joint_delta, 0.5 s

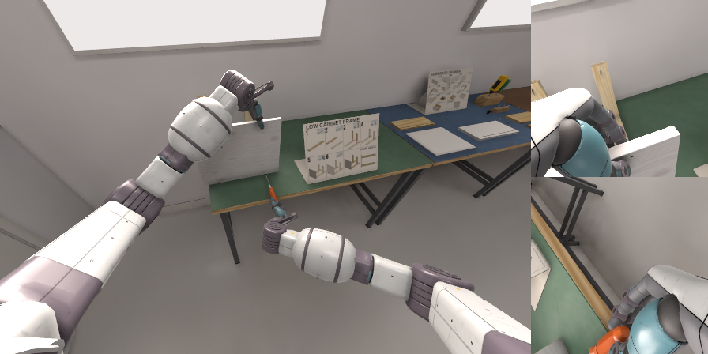R joints 43 29 -77 100 -16 -72 -128, 662 -24 813, 96 28 -6, 8 -46 -88, 12, tips 18 40 152, 34 74 154, 8 72 154. L joints 65 21 -41 88 28 -82 62, 860 51 1108, 11 -33 -94, -95 -30 -1, 12, tips 22 -46 151, 33 -78 154, 9 -78 154. Torso joints 554. Base. Head 2 46. Camera 127 3 1536, 70 3 -72, 4 -100 0

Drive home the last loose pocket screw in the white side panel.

R460572611527742814656488t508527490i496485494m500489495 L498500499498501500499488t501479492i498515495m499513495 B500500500
